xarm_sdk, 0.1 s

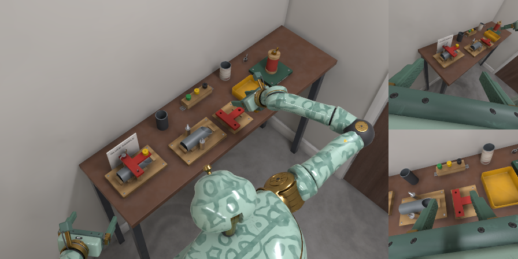R 480 -487 214, 75 -1 -66, -1 -100 1, 64. L 390 233 336, 57 -69 -45, -77 -64 1, 110. Base. Camera -168 333 1440, 44 -39 -81, -67 -74 -1
right.set_servo_cartesian([480.1, -487.1, 214.5, 179.3, -48.5, 0.1])
right.set_gripper_position(493)
left.set_servo_cartesian([390.4, 233.1, 336.3, 178.6, -63.2, -48.8])
left.set_gripper_position(850)
base.move(0.0, 0.0, 0.0)

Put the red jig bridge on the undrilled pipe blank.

right.set_servo_cartesian([480.1, -486.2, 205.0, 179.3, -48.5, 0.1])
right.set_gripper_position(431)
left.set_servo_cartesian([390.7, 233.1, 336.2, 178.6, -63.2, -48.9])
base.move(0.0, 0.1, 0.0)
